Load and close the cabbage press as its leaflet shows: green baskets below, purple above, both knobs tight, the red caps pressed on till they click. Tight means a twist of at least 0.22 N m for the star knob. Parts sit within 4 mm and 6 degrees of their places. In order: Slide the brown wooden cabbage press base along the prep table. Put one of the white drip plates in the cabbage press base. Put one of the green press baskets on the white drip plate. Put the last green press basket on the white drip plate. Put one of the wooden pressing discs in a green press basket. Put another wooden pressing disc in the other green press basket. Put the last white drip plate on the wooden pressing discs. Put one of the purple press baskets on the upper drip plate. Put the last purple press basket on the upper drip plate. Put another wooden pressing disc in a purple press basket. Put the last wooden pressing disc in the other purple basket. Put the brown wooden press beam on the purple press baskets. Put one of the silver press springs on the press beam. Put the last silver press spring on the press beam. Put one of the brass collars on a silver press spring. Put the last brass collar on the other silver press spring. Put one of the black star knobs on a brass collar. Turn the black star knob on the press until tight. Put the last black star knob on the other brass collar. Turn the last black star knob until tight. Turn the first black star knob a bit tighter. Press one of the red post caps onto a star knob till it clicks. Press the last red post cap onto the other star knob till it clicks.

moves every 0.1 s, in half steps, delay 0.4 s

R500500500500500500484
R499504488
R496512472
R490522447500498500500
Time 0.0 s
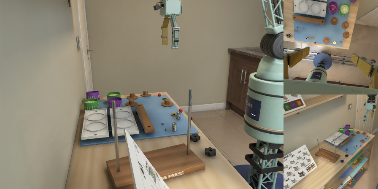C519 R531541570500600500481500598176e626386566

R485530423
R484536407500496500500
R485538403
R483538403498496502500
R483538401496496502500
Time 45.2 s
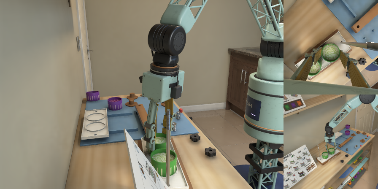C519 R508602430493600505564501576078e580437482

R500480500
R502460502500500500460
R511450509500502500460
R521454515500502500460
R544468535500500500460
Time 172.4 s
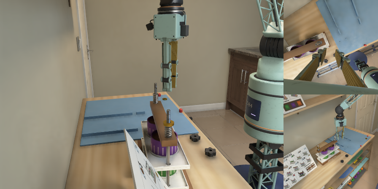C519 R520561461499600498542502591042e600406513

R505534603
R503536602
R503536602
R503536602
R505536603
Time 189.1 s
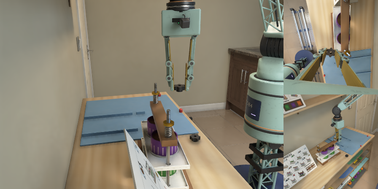C519 R526556445501600500400501507037e603407507

R464476503500464502500
R462482503500464502500
R462488501500466502500
R466494500500470500500
R472502498500474500500
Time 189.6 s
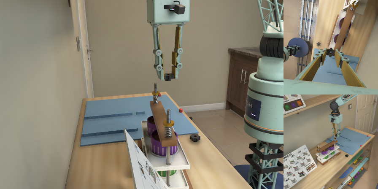C519 R516546447501600500404501471037e600407509

R482514499500482502500
R490520499500492502500
R498514502500498502500
hold
R500498500
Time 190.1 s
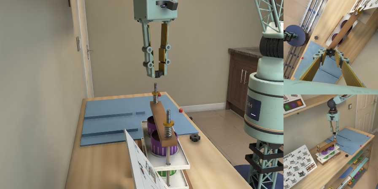C519 R507545447501600500417501444037e595411509

hold
hold
hold
R500504500
R502508500500500502500
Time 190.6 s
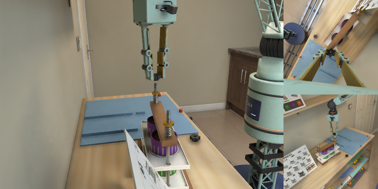C519 R506547447500600500418500443037e594412508

R502510500
R500510500
R498512500
R500510500
R502504500
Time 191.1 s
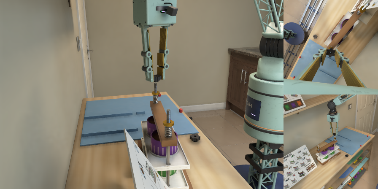C519 R507548447500600500418500443037e594412508

hold
R500500500
hold
R500502500
R500508500
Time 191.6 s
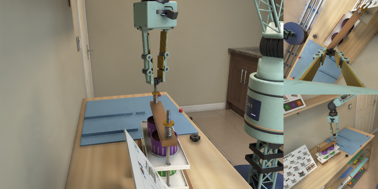C519 R507550447500600500418500443037e593412508

R500514500
R500518500
R500518500
R500518500
R500516500
hold
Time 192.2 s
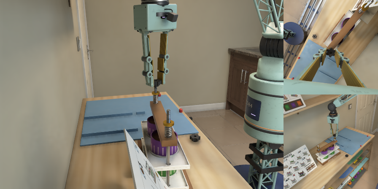C519 R507553447500600500418500443037e593413507

R500502500
hold
hold
R500500500500526500500
R500500500498554500500
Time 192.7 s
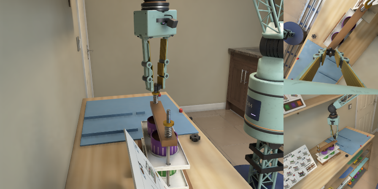C519 R507557447500600500418500443037e591414506

R500500500498570500500
R500500500500574500500
R500500500500576500500
R500500500498578500500
R500500500500578500500
R500500500500578500500
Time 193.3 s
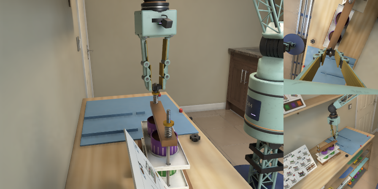C519 R507557447500600500403500475037e591414506

R500500500500576500500
R500500500500576500500
R500500500500578500500
R500500500500578500500
R500500500500578500500
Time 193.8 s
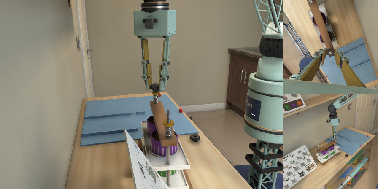C519 R507557447500600500412500548037e591414506

R500500500500578500500
R500500500500578500500
R500500500500578500500
R500500500500578500500
R500500500500578500500
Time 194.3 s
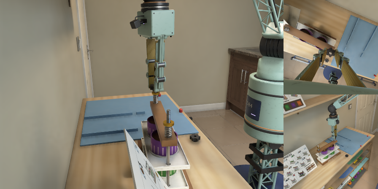C519 R507557447500600500468500595037e591414506

R500500500500576502500
R500500500500576500500
R500500500500578500500
R500500500500578500500
R500500500500578500500
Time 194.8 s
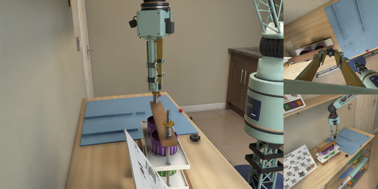C519 R507557447500600500543500590037e591414506

R500500500500578500500
R500500500500578502500
R500500500500578500500
R500500500500578500500
R500500500500576502500
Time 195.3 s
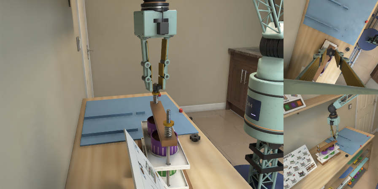C519 R507557447500600500593500536037e591414506

R500500500500570502500
R500500500500560502500
R500500500500536502500
R500500500500512502500
hold
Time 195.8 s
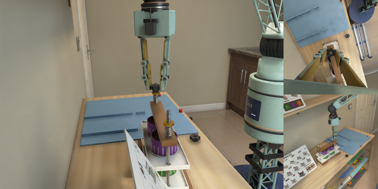C519 R507557447500600500593500462037e591414506

hold
R500500500500500500515
R500500500500500500511
hold
hold
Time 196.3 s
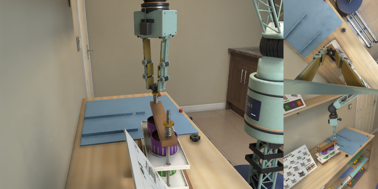C519 R507557447500600500577500437037e591414506

hold
hold
R500500500500486500500
R500500500500460500500
R500500500500438500500
R500500500500428500500
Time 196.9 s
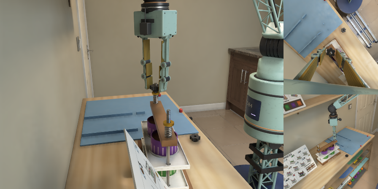C519 R507557447500600500577500437048e591414506

R500500500500424500500
R500500500500422500500
R500500500500422500500
R500500500500422500500
R500500500500422500500
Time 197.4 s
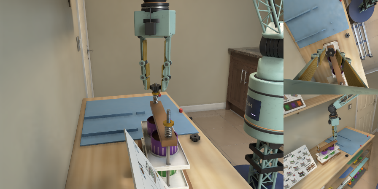C519 R507557447500600500597500474048e591414506

R500500500500422500500
R500500500500422500500
R500500500500422500500
R500500500502424500500
R500500500502424500500
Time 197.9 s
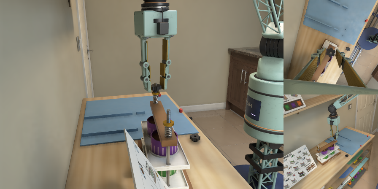C519 R507557447500600500588500548048e591414506

R500500500500422500500
R500500500500422500500
R500500500500422500500
R500500500500422500500
R500500500500424500500
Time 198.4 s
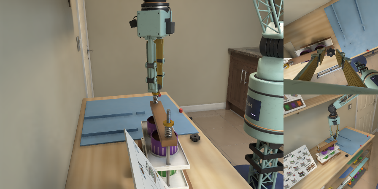C519 R507557447500600500531500595048e591414506

R500500500500424500500
R500500500500422500500
R500500500500422500500
R500500500500422500500
R500500500500422500500
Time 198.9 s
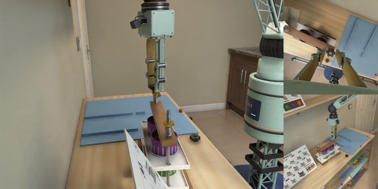C519 R507557447500600500456500590048e591414506

R500500500500422500500
R500500500502424500500
R500500500502424500500
R500500500500422500500
R500500500500422500500
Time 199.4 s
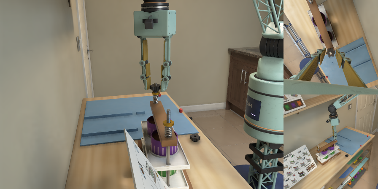C519 R507557447500600500406500535048e591414507

R500500500500424500500
R500500500500422500500
R500500500500422500500
R500500500500424500500
R500500500500426500500
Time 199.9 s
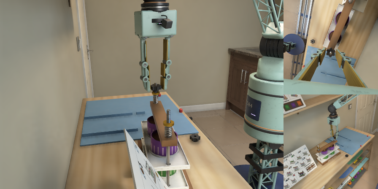C519 R507557447500600500408500461048e591414506

R500500500500432500500
R500500500500446500500
R500500500500472500500
hold
hold
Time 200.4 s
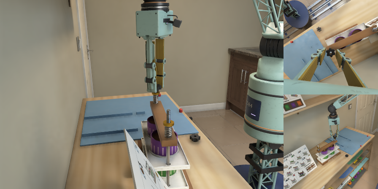C519 R507557447500600500460500408048e591414506

R500500500500502500483
hold
hold
hold
R500500500500502500500
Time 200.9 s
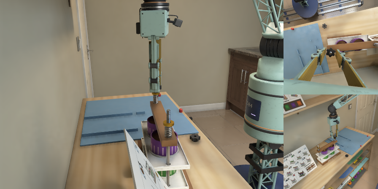C519 R507557447500600500484500401048e591414506

R500500500500522500500
R500500500500548500500
R500500500500566500500
R500500500500574500500
R500500500500576500500
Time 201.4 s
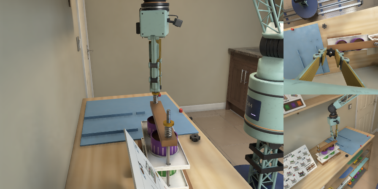C519 R507557447500600500481500402037e591414506

R500500500500578500500
R500500500500578500500
R500500500500578500500
R500500500500578500500
R500500500500578500500
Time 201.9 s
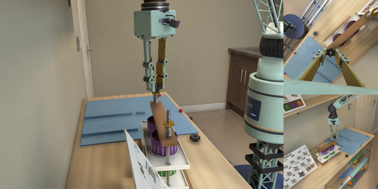C519 R507557447500600500424500435037e591414506

R500500500500578500500
R500500500500578500500
R500500500500578500500
R500500500500578502500
R500500500500578502500
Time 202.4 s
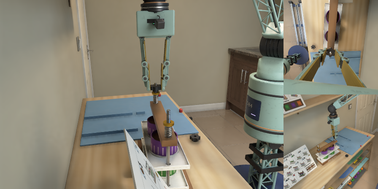C519 R507557447500600500400500506037e591414506

R500500500500578500500
R500500500500576500500
R500500500500578500500
R500500500500578500500
R500500500500578500500
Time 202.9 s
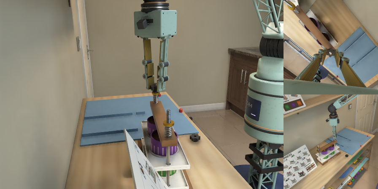C519 R507557447500600500432500573037e591414506

R500500500500578500500
R500500500500578500500
R500500500500576500500
R500500500500578500500
R500500500500578500500
